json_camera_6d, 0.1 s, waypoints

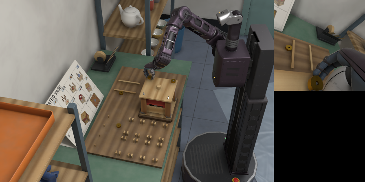R 73 -82 1999, 3 74 67, -65 -50 57, 25, tips 10 20 104, 20 57 105, 5 57 105, -9 35 47, -18 35 43. Base. Camera 1468, -4 -74 -67
{"arm": {"position": [0.073, -0.082, 1.999], "rotation": [-0.761, 0.454, -0.463, -0.648, -0.500, 0.575], "gripper": 0.025, "thumb": [0.010, 0.020, 0.104], "index": [0.020, 0.057, 0.105], "middle": [0.005, 0.057, 0.105], "ring": [-0.009, 0.035, 0.047], "little": [-0.018, 0.035, 0.043]}, "base": [0.000, 0.000, 0.000]}

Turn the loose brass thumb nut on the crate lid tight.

{"arm": {"position": [0.073, -0.080, 1.998], "rotation": [-0.549, 0.579, -0.602, -0.835, -0.349, 0.426], "gripper": 0.034, "thumb": [0.012, 0.015, 0.104], "index": [0.020, 0.061, 0.105], "middle": [0.005, 0.062, 0.105], "ring": [-0.009, 0.034, 0.051], "little": [-0.018, 0.034, 0.046]}, "base": [0.000, 0.000, 0.000]}
